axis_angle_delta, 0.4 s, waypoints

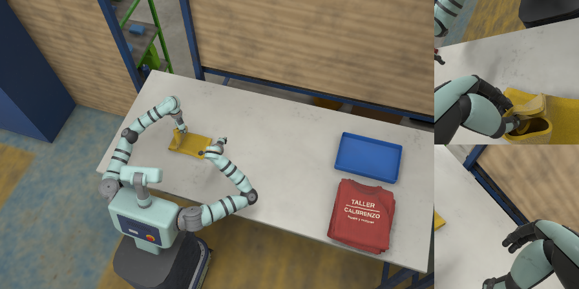R 539 -219 1031, 17 0 -99, 99 1 17, 52, tips 13 7 104, 18 71 105, 3 72 105. L 585 50 1018, 16 23 -96, 55 78 28, 4, tips 13 -32 104, 17 -48 104, 3 -48 104. Base. Camera -404 -733 2877, 44 25 -86, 35 -93 -9

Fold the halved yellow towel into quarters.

right position: 0.0 0.0 0.0; rotation: -1.00 0.02 0.07 0.1; gripper: 5.2; thumb: 0.0 0.0 0.0; index: 0.0 -0.1 0.0; middle: 0.0 0.0 0.0
left position: -0.3 -5.1 -3.9; rotation: 0.21 -0.11 0.97 13.5; gripper: 0.0; thumb: 0.2 -1.4 -0.6; index: 0.0 0.8 -0.3; middle: 0.0 0.3 -0.1
base: 0.0 0.0 0.0
